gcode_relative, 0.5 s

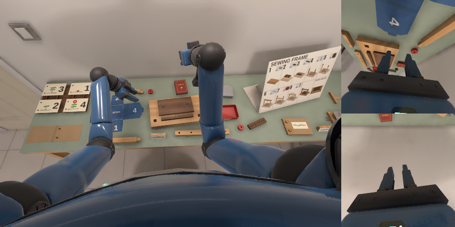R 585 -128 368, 76 13 -64, -17 99 0, 26. L 589 126 109, 5 -51 -86, 100 8 1, 40. Base. Camera 92 -7 828, 46 -5 -89, -12 -99 0

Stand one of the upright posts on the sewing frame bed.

M100 (base) 36.3 144.2 -10.1
